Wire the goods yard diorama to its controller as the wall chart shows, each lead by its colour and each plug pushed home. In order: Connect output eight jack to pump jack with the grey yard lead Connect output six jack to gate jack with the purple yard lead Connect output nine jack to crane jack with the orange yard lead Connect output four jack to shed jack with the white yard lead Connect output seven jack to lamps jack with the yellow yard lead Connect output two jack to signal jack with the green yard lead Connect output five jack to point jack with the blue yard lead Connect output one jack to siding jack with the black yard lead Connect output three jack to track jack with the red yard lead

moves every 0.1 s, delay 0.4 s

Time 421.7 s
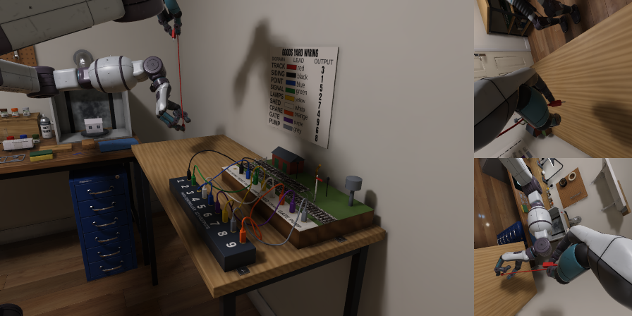C519 R442480560521590538412500548000t523544652i526570655m509556579e446467425 L444568571575565508529456585018t521469653i522415655m509445592e307529569

L498501497t500497500i501504500
L495501495t500495500i501506500
L495501496i501506500
L498500499t500496500i500506500
Lt500496500i500506500
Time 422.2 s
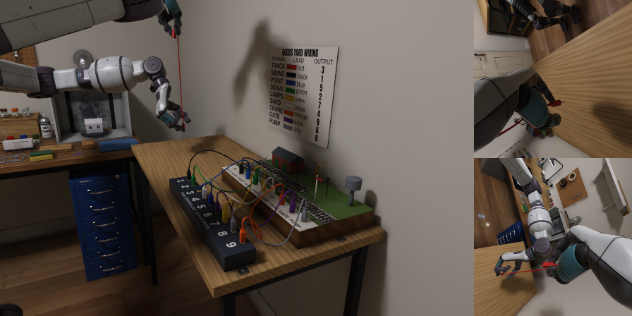C519 R442480560521590538412500548000t523544652i526570655m509556579e446467425 L444568571575565508529456585017t521468653i523416655m509445592e306529569

Lt500496500i501506500
Lt500496500i501506500
Lt500496500i501506500
Lt500496500i501506500
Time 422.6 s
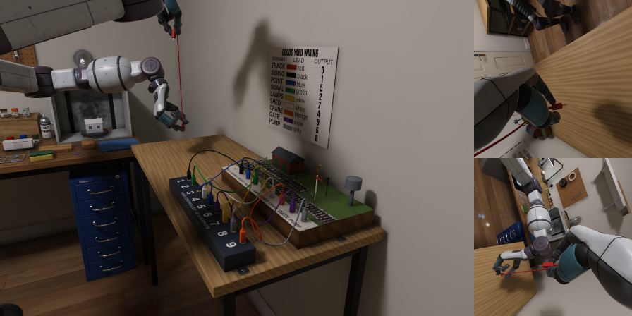C519 R442480559521590538412500548000t523544652i526570655m509556579e446467425 L443568570575565508529456585008t522463653i523424655m509445593e305528569

Lt500499499i500502499
Lt501491497i501509496m500500498
Lt502483494i503516493m500501496
Lt503477492i504521491
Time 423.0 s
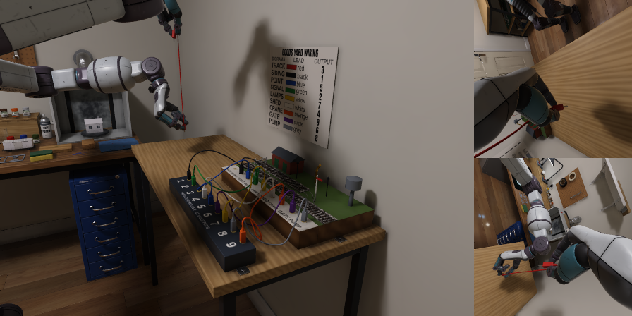C519 R442480560521590538412500548000t523544652i526570655m509556579e446467425 L443568570575565508529456585002t521459654i524429656m509445593e305528569

Rt504518493i502479491 Lm500500496
Lt504479493i503520492m500500496
Lm500500496
Lm500500496
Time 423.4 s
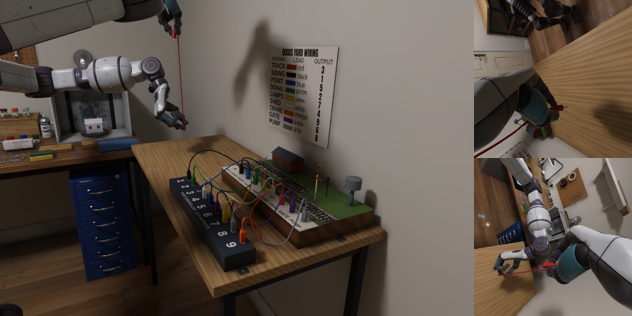C519 R442480560521590538412500548000t523544652i526570655m509556579e446467425 L443568570575565508529456585000t521458652i525432654m509446589e305528569

hold
R500501498 L500498500m500500496
R501510488501501499500e514501481 L503490500500500501500
R502520475e525504464 L506481500499500502500t505479493m500500497
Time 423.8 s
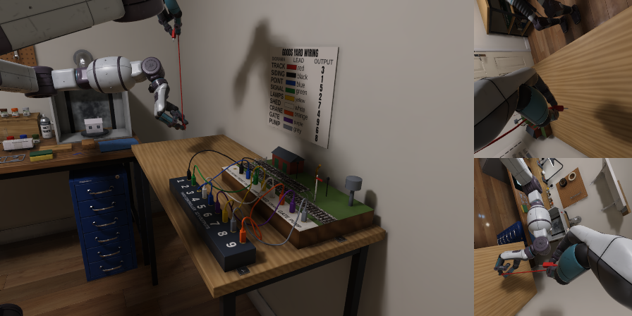C519 R442480560521590538412500548000t523544652i525570655m509556579e446467425 L443568570575565508529456585000t520457652i526432654m509446585e305528569

R504528462501501499500e532511451 L510473500498501502500m500499498
R505532456502502500500e533515448 L513469500497502502500
R504535454502502500500e531518446 L513467500496502503500e525492501
R503536454501502500500e527520446 L513467501496501503500
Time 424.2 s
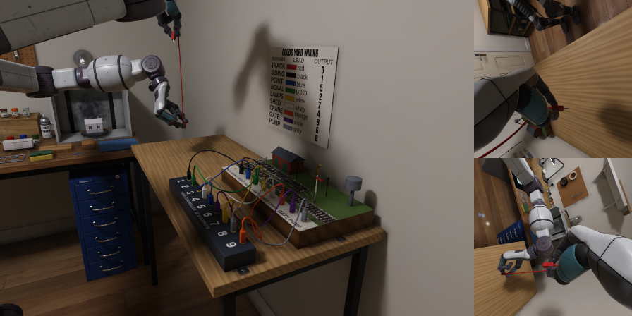C519 R442484555522589539413501549000t523544652i525570655m509556579e452467418 L444564570575566507530457585000t520457652i526432654m509446581e307528569

R503535455501502499500e522517449 L514466502497501503500t506480493m500499499
R504537455501502499500e519518448 L514469501497502503500
R504536455502501499500e516517449 L515466501497502503500
R504536455502502499500e513516449 L516468501496501503500
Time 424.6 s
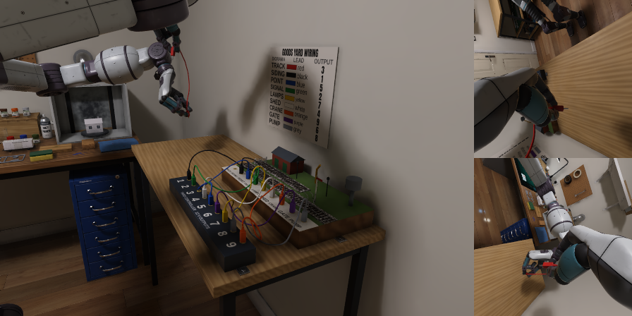C519 R444498536525588541415500552000t523544652i525570655m509556579e465474395 L449550570572569502533463587000t520457652i526432655m509445579e317525570

R505537455501502499500e510519450 L518469500496501503500
R505534456502502499500e507517449 L519467501496502503500
R505535456502503499500e504516451 L521467497496502503500t507479493
R505535456502503499500e502518450 L524469491496502504500
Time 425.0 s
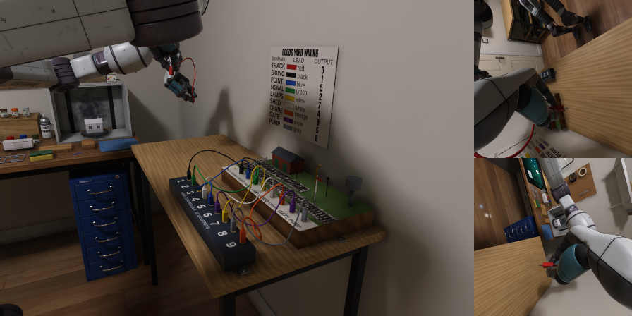C519 R446514517529586543416501555000t523544652i525570655m509556579e472481373 L455537570569572496537469588000t521457652i526432655m509444579e330521569

R505532458502502499500e500518452 L527471478496502504500
R506528461502502499500e497514456 L528473466496501503500
R506524466501502499500t502519494i503480492e496511462 L527476458496501503500
R505520470501502499500e495510467 L525477455497501502500
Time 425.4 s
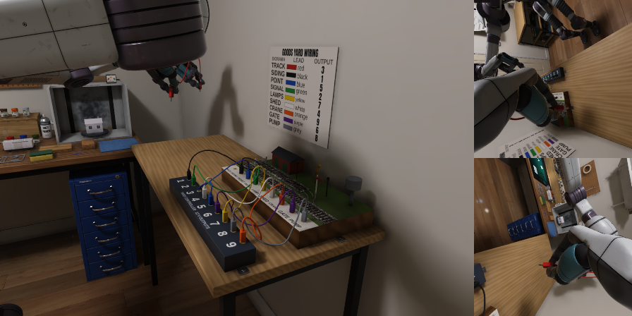C519 R448528499533583544419501558000t523544652i525570655m509556579e474488351 L464523569565575488541478588000t522457653i526432655m509444579e346514566

R503522473501502499500 L523485453497501503500
R505515476502502498500 L523481452497501502500
R505518476501502499500 L523485451496502502500
R506518477501502499500 L523484451496502502500e526493485
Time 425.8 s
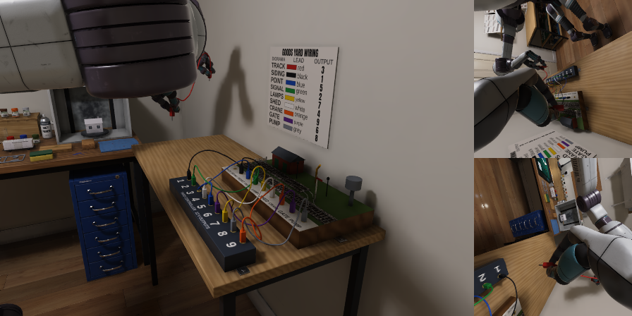C519 R451540483535582546421500561000t523544652i525570655m509556579e473494334 L475513552561577483544485588000t522457653i526432655m509444579e361510560

R506520477502503499500e492510473 L522485451496502503500
R507523478502504498500e492510473 L520488453495502503500
R509527481503507498500e491514475 L516497465493502501500
R509533485504510498500e492521479 L511513479491501501500
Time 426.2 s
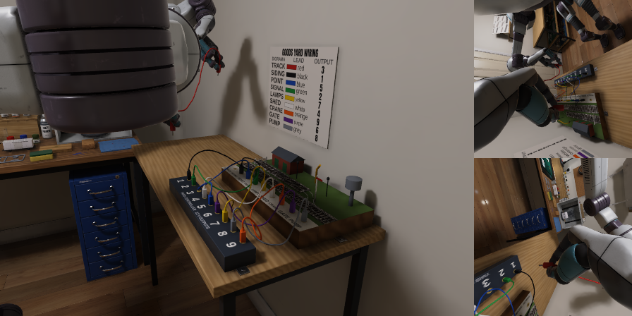C519 R453547473538580547423500563000t522544652i525570655m509556579e470499322 L485506531558578477547491588000t522457653i526432655m509444578e373507554

R508528492504511498500e494519485 L505531493490501498500
R505525496503511499500 L501552502491500497500
R506516499503511499500 L499557506492499497500
R504515499503510499500 L499559504493500497500
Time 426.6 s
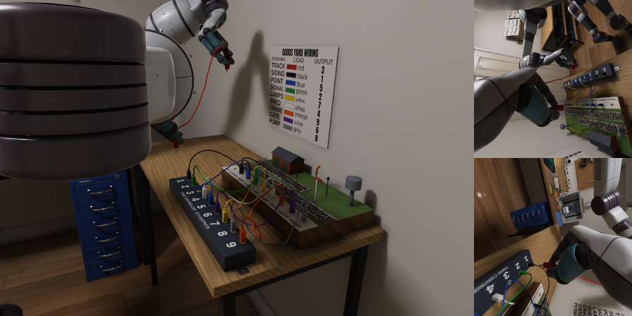C519 R457557465545576546429499571000t522544652i525570655m509556579e466505312 L492504515555578469549500587000t522457653i526432655m509444578e381507548

R503513498503509499500 L499558502494500497500t507479493i501519492e485536502
R504512498503508499500 L500557502495499498500e485532501
R504512499502508499500 L499557503495499498500e487532499
R503512500502508499500 L499558503495500497500e488533497
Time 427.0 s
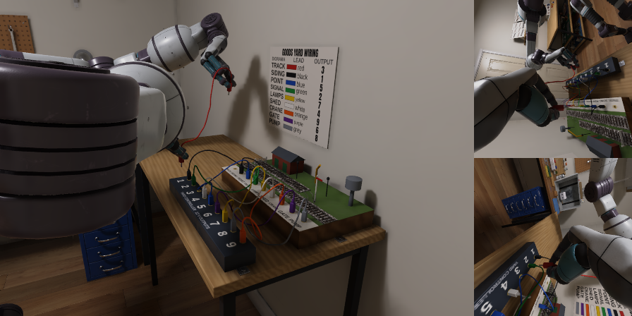C519 R460566464553574542441496581000t522544652i525570655m509556579e465514309 L493527516558571461549508587000t522457653i526432655m509444578e376525550

R503512500503509499500 L500557503494500497500e490532495
R503513500504511499500 L500556502494500497500e492531492
R503516501504513498500 L502551497495499498500e495528490
R503517502504513498500 L505543493496499498500e499522490
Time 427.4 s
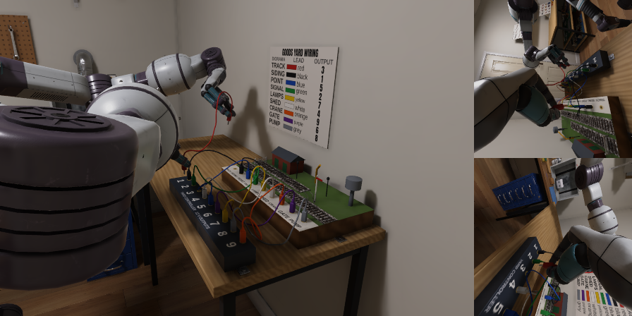C519 R462571463558572538451494587000t522544652i525570655m509556579e464523309 L493551516561566456549513586000t524458653i525432654m509444578e370539550

R502515502503510499500 L506533487
R502511501502506499500 L508522483
R501508501 L508513482
R500508500 L506509485t503478493i503518493
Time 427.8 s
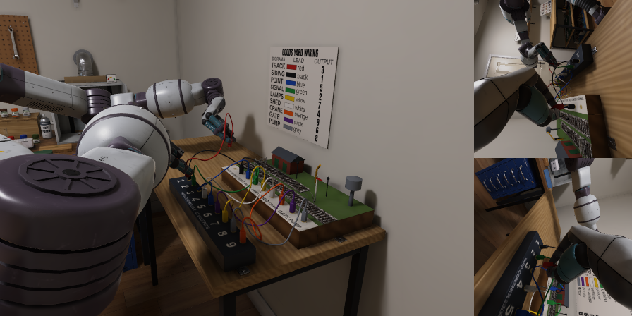C519 R463577463565570531467489594000t522544652i525570655m509556579e461536311 L494572515563560451549518585000t524458653i525432654m509444578e368551546

L503504492
R500501501
hold
hold
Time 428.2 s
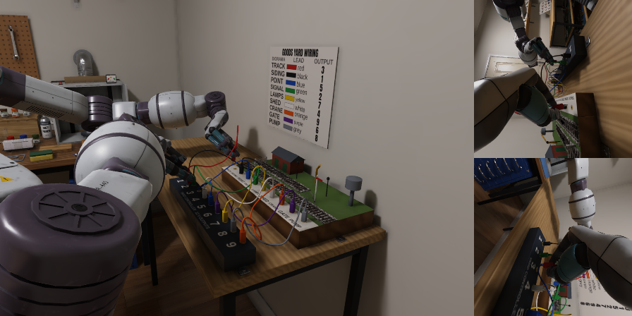C519 R464581464567569528472488595000t522544652i525570655m509556579e460541312 L497580509564560451549518585000t524458653i525432654m509444578e370555542

hold
hold
hold
R504504501499500500500
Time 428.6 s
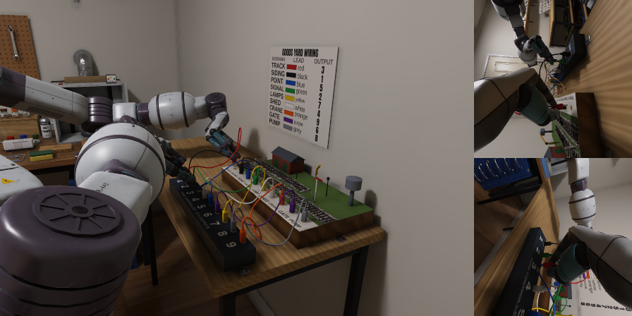C519 R464582464567569528472488595000t522544652i525570655m509556579e460542312 L497580508564560451549518586000t524457653i524431655m509444578e370555542

R507507502498500501500
R509507503498500501500 Lt503479492i504520492
R509504504
R510502505
R510500505
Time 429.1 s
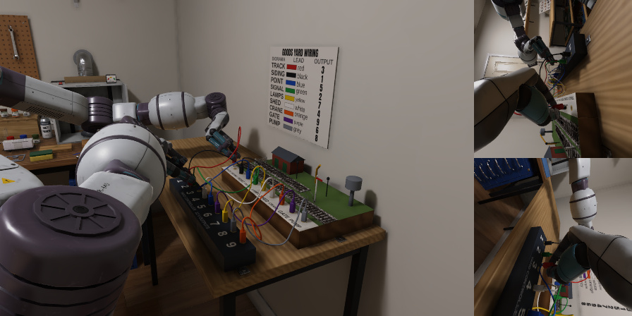C519 R465583464567569527472489595000t522544652i525570655m509556579e460541313 L497580508564560451549518586000t524457653i524431655m509444578e370555542

R511500506e503495505
R512500506e504494505
R513500506
R513501505
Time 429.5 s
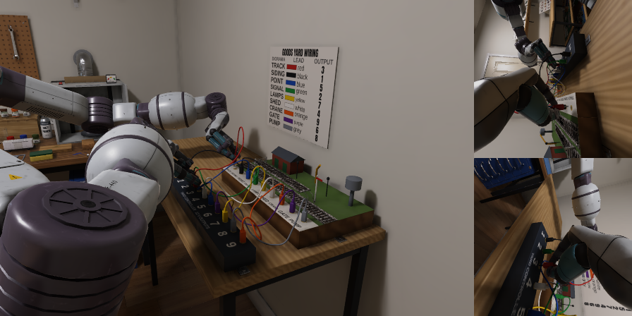C519 R470584466566570527472490595000t522544652i525570655m509556579e461541314 L497580508564560451549518586000t523457653i527431655m509444578e370555542

R512500505
R511500505t501520493i503479492
hold
hold
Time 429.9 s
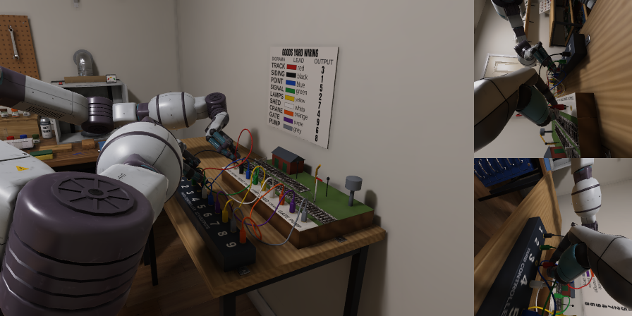C519 R475585469566570527472490595000t522544652i525570655m509556579e463539317 L497580508564560451549518586000t523457653i527431655m509444578e370555542

R498496499
R495493497
R491492496
R488493494
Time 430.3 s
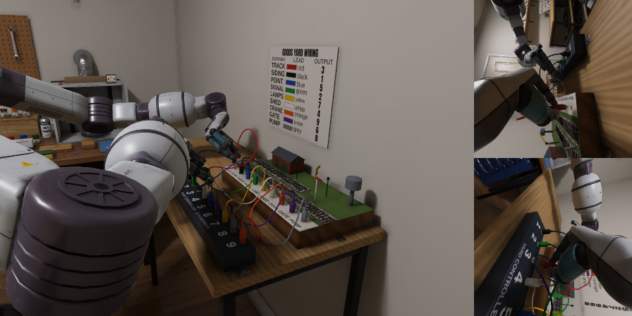C519 R477585470566570527472490595000t521544652i524570655m509556579e463539318 L497580508564560451549518586000t523457653i527431655m509444578e370555542

R487495493
R487498494
R492500496
hold
